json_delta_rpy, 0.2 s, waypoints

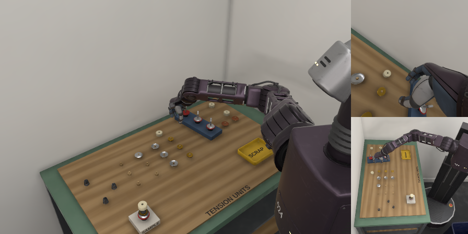R 266 -641 105, 0 0 -100, 36 -93 0, 38, tips 12 14 104, 20 65 106, 5 64 105, -8 35 54, -18 33 48. Base. Camera 377 370 837, -8 -81 -58, -99 12 -2

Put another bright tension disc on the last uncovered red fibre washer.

{"arm": {"position": {"x": 49.5, "y": 29.4, "z": -9.5}, "rotation": {"roll": 0.1, "pitch": 0.0, "yaw": 8.0}, "grip": 0.49, "thumb": {"thumb_x": 0.1, "thumb_y": 0.1, "thumb_z": 0.0}, "index": {"index_x": -0.2, "index_y": 0.6, "index_z": -0.1}, "middle": {"middle_x": 0.0, "middle_y": 0.1, "middle_z": 0.0}, "ring": {"ring_x": 0.0, "ring_y": -1.0, "ring_z": 1.0}, "little": {"little_x": 0.2, "little_y": 0.1, "little_z": -0.5}}, "base": {"forward": -0.1, "left": -0.1, "turn_left": 0.0}}
